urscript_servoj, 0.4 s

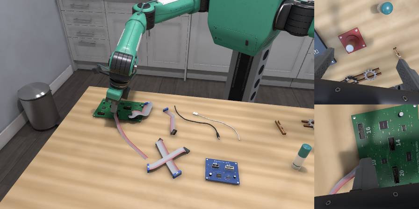R joints 89 7 -98 46 -100 85 96, 801 -109 44, 14 -22 -97, -83 -56 1, 0. L joints 95 85 -81 108 95 -103 24, 464 523 188, 0 0 -100, 0 -100 0, 110. Torso joints 563. Camera 1176 503 603, -56 -56 -61, -70 71 -1
servoj([1.5447, 0.1275, -1.7055, 0.8089, -1.7531, 1.4809, 1.6829]) # right
rq_move(255) # right
servoj([1.6624, 1.4877, -1.4117, 1.8890, 1.6575, -1.8042, 0.4117]) # left
rq_move(0) # left
set_torso([0.563])

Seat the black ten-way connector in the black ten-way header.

servoj([1.5360, 0.1266, -1.7073, 0.8054, -1.7560, 1.4719, 1.6839]) # right
rq_move(254) # right
servoj([1.6614, 1.4853, -1.4122, 1.8876, 1.6568, -1.8033, 0.4124]) # left
